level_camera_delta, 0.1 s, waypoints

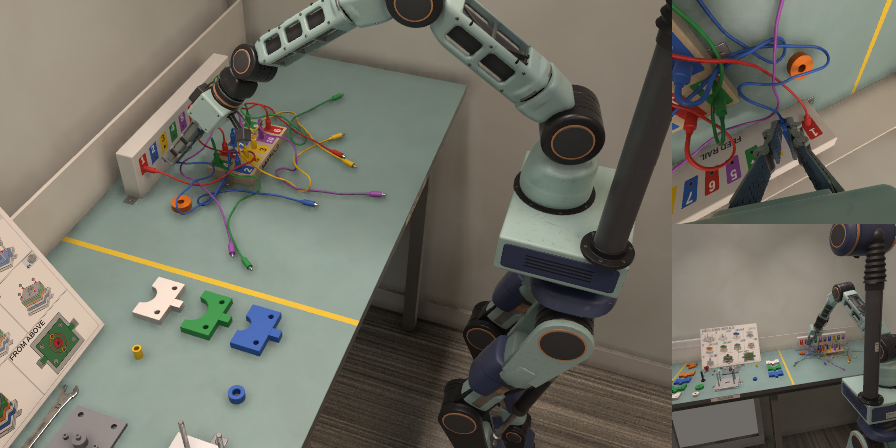R -334 922 1215, -64 77 3, -35 -25 -90, 10. Base. Camera 1928, 0 68 74, 100 0 0

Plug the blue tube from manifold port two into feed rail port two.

R496500500501499500490 B500500500
